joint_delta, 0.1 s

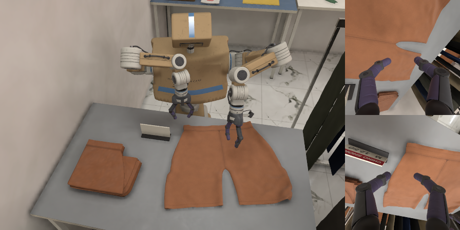R joints 137 2 -95 113 -70 33 108, 294 -49 157, 10 1 -100, -13 99 0, 52, tips 0 -35 146, 0 34 147. L joints 139 22 -116 106 -65 15 13, 471 178 178, 40 -5 -92, 87 34 36, 52, tips 0 35 146, 0 -34 146. Torso joints 377. Base. Camera 1207 -50 1177, -67 -3 -74, -1 100 -4

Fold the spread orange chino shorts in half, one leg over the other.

R490496499501502494513501t500500500i500500500 L491489497502526471421501t500500500i500500500 B500500500
